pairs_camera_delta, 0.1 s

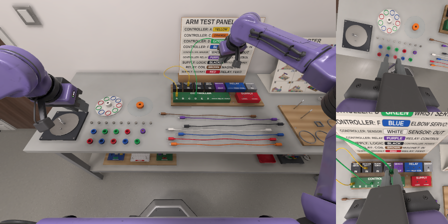R 263 -250 660, 4 13 99, 98 -19 -2, 11. L -291 -16 457, 0 28 96, 100 1 0, 21. Head 0 52. Camera 593, 0 -62 -78

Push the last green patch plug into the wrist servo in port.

R: position x=-12 y=+40 z=+63 rotation rx=+6.5 ry=-1.3 rz=+8.0 grip=-11 | L: position x=+0 y=+0 z=+0
